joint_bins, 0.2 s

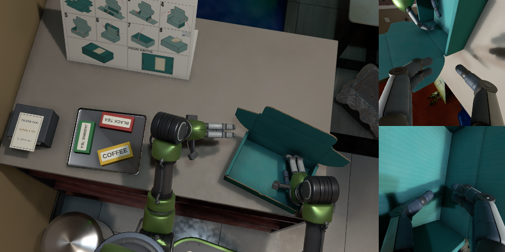R joints -16 -2 120 10 -114 1, 499 -62 34, 62 33 -71, 72 13 68, 34, tips 0 -25 145, 12 26 146, -12 26 147. L joints 11 3 124 19 -109 -77, 516 152 128, 39 -79 -48, 6 54 -84, 45, tips 0 36 147, 12 -26 147, -12 -26 147. Torso joints 569. Base. Camera 134 138 1365, 28 9 -96, 33 -94 0

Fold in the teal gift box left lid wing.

128 128 128 128 128 128 146 128 128 128 128 128 128 128 128 128 146 146 88 171 127 127 74 128 127 127 128 128 128 128 128 128 128 128 128 128
